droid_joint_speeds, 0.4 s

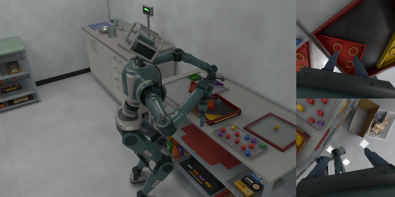R joints 143 94 -118 124 -78 112 -128, 298 -405 216, 0 -1 -100, -32 -95 1, 110. L joints 95 10 -103 67 -80 80 26, 540 28 88, 0 -1 -100, -49 -87 1, 47. Torso joints 341. Base. Camera -210 -1566 1118, 15 84 -52, 98 -20 -5

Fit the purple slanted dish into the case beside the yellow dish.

[0.00, 0.00, 0.00, 0.00, 0.00, 0.00, 0.00, 0.00, 0.00, 0.00, 0.00, 0.00, 0.00, 0.00, 0.00, 0.57, 0.000, -0.005, 0.002, -0.125]
